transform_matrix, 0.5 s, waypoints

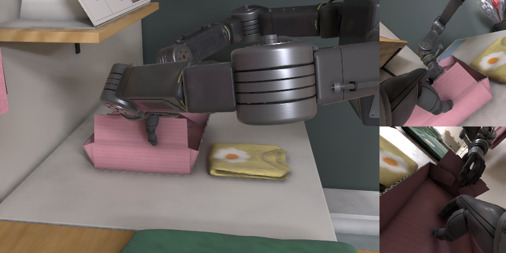R 525 -23 16, 2 6 -100, 21 98 6, 26, tips 13 20 104, 18 59 105, 4 59 105, -11 59 102, -23 60 92. L 516 108 81, -1 -29 -96, 0 96 -29, 55, tips 15 -22 104, 17 -90 104, 3 -90 105, -11 -90 102, -23 -88 86. Base. Camera 326 925 429, 13 -92 -37, -99 -14 -1
right matrix: -0.977 0.212 0.018 0.525 0.212 0.975 0.060 -0.023 -0.005 0.063 -0.998 0.016; gripper: 0.026; thumb: 0.013 0.020 0.104; index: 0.018 0.059 0.105; middle: 0.004 0.059 0.105; ring: -0.011 0.059 0.102; little: -0.023 0.060 0.092
left matrix: -1.000 -0.001 -0.005 0.516 0.001 0.957 -0.289 0.108 0.005 -0.289 -0.957 0.081; gripper: 0.055; thumb: 0.015 -0.022 0.104; index: 0.017 -0.090 0.104; middle: 0.003 -0.090 0.105; ring: -0.011 -0.090 0.102; little: -0.023 -0.088 0.086
base: 0.000 0.000 0.000

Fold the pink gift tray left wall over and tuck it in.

right matrix: -0.977 0.212 0.016 0.525 0.212 0.975 0.068 -0.023 -0.001 0.070 -0.998 0.009; gripper: 0.030; thumb: 0.012 0.016 0.105; little: -0.023 0.061 0.092
left matrix: -1.000 0.001 0.000 0.517 0.001 0.966 -0.259 0.103 0.000 -0.259 -0.966 0.080; gripper: 0.036; thumb: 0.015 -0.033 0.102
